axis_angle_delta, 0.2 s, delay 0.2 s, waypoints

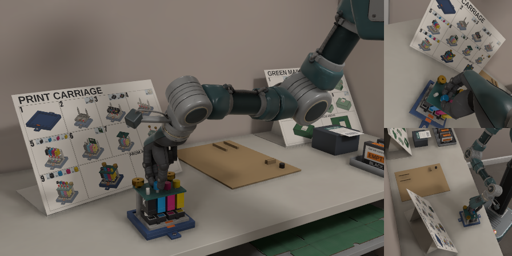R 467 2 107, 0 0 -100, 83 -56 0, 9, tips 15 34 124, 24 59 125, 7 58 125, -10 42 56, -22 42 51. Base. Camera 53 692 445, 42 -87 -26, -90 -44 1

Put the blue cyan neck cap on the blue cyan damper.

position: 0.0 0.0 -0.3; gripper: 0.0; thumb: 0.1 0.9 -0.3; index: -0.1 -0.5 -0.2; middle: 0.0 -0.5 -0.2; ring: 0.0 0.0 0.0; little: 0.0 0.0 0.0
base: 0.0 0.0 0.0
